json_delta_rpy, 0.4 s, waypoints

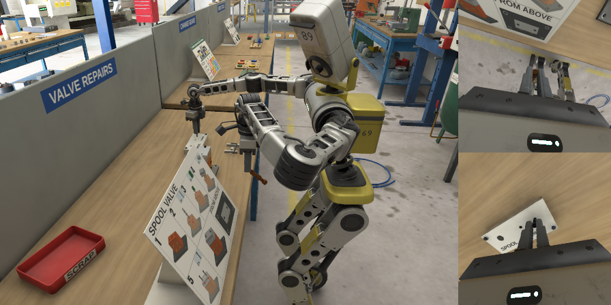R 592 -365 60, 0 0 -100, -37 -93 0, 9. L 313 217 216, 0 0 -100, 0 -100 0, 11. Base. Camera 287 1079 742, 9 -87 -48, -100 -9 -1

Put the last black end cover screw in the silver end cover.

{"right": {"position": {"x": -4.9, "y": 19.9, "z": 110.8}, "rotation": {"roll": 0.0, "pitch": -0.2, "yaw": 1.0}, "grip": 0.00}, "left": {"position": {"x": -0.3, "y": 0.1, "z": 0.5}, "grip": 0.00}, "base": {"forward": 0.3, "left": 0.0, "turn_left": 0.0}}
